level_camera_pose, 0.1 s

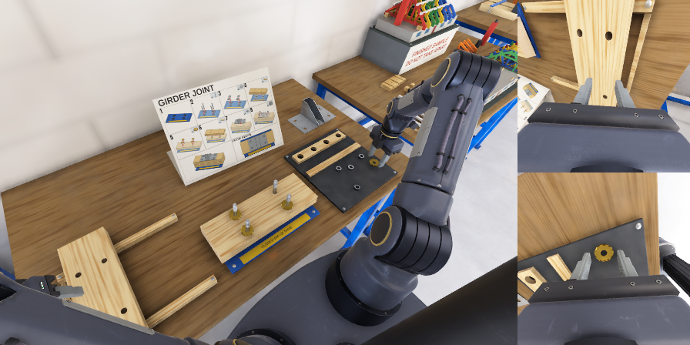R 465 734 710, 0 100 0, 38 0 -92, 49. L -403 662 184, 27 90 34, -76 42 -50, 42. Base. Camera 760, 3 76 65, 100 -3 0
R616683428500600500538500408049 L399666296527590534424542450042 B500500500

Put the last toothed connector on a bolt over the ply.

R616686428500600500538500408049
